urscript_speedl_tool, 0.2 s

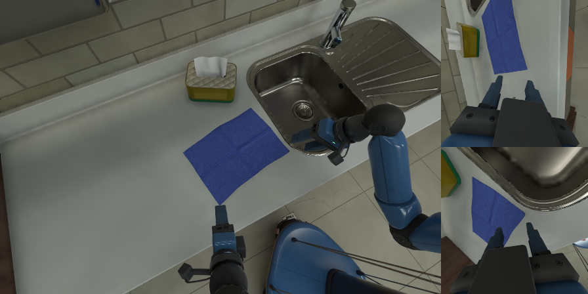R 262 601 262, -46 88 14, 83 48 -27, 50. L 6 589 33, -7 71 70, 6 71 -70, 50. Camera 698, 1 93 38, 100 -1 0

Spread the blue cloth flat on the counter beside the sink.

halt
